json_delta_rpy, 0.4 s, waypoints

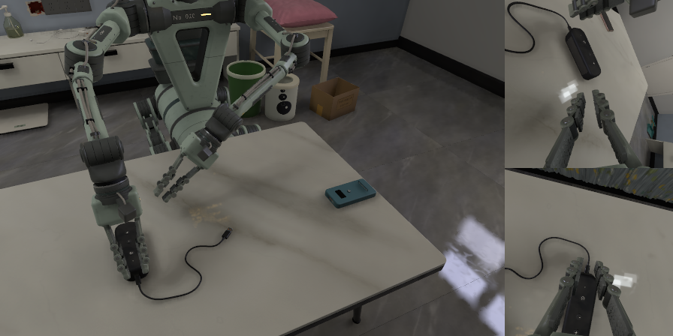R 834 -353 75, 39 0 -92, 0 -100 0, 24. L 642 -247 80, 17 -78 -61, -22 -63 74, 16. Camera 1332 -316 688, -71 32 -62, 40 92 2

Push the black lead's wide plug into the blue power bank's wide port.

{"right": {"position": {"x": -21.2, "y": 40.5, "z": 18.1}, "rotation": {"roll": 2.2, "pitch": 3.5, "yaw": -7.9}, "grip": 0.31}, "left": {"position": {"x": 9.5, "y": 112.1, "z": 29.8}, "rotation": {"roll": 9.8, "pitch": -10.3, "yaw": -17.2}, "grip": 0.66}}
